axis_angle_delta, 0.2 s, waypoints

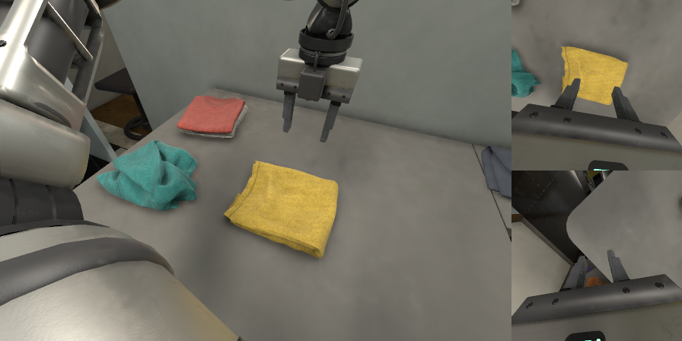R 288 -222 953, 0 1 -100, 24 97 1, 38. L 422 161 956, 0 1 -100, 19 -98 -1, 59. Base. Head 36 46. Camera 106 47 1180, 57 41 -72, 58 -81 0

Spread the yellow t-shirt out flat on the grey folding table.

right position: 0.0 0.0 0.0
left position: -0.8 -2.5 -1.5; rotation: 0.96 0.29 0.00 1.6; gripper: 5.6
base: 0.0 0.0 0.0
